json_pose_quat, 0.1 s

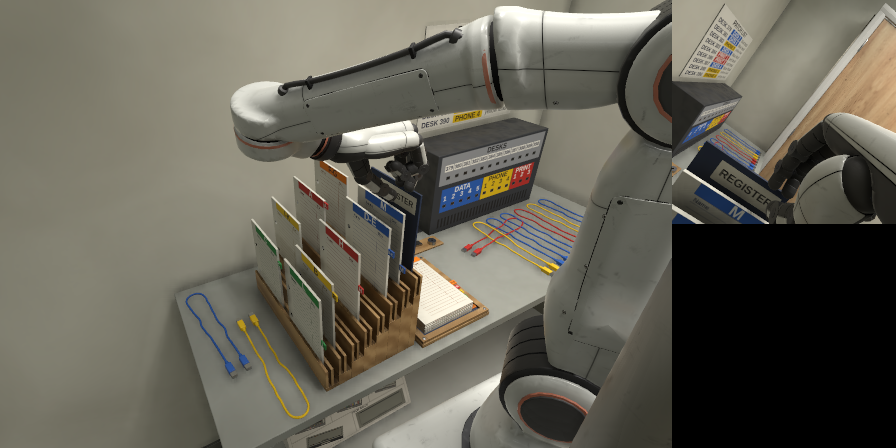R 424 -3 387, 4 -47 -88, 8 -88 47, 12, tips 22 50 176, 33 83 178, 9 83 178, -14 57 94, -31 56 84. Base. Camera -100 373 705, 76 -37 -53, -44 -90 -1
{"arm": {"position": [0.424, -0.003, 0.387], "rotation": [0.241, 0.970, 0.041, 0.009], "gripper": 0.012, "thumb": [0.022, 0.050, 0.176], "index": [0.033, 0.083, 0.178], "middle": [0.009, 0.083, 0.178], "ring": [-0.014, 0.057, 0.094], "little": [-0.031, 0.056, 0.084]}, "base": [0.000, 0.000, 0.000]}

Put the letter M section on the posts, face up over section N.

{"arm": {"position": [0.423, -0.003, 0.366], "rotation": [0.242, 0.969, 0.041, 0.008], "middle": [0.009, 0.084, 0.178], "ring": [-0.014, 0.058, 0.093], "little": [-0.030, 0.055, 0.084]}}
